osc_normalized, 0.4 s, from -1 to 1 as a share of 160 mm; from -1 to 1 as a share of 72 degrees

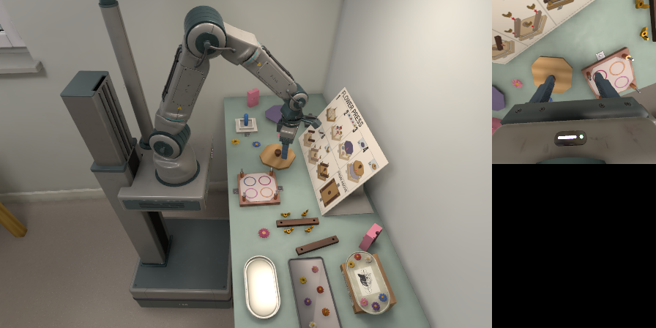R 468 66 141, 1 0 -100, -33 -94 0, 78. Base. Camera 320 -739 891, -1 69 -72, 100 1 1

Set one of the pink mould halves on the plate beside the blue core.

[0.278, -0.518, 0.045, -0.001, 0.004, -0.076, -0.42, 0.000, 0.000, 0.000]
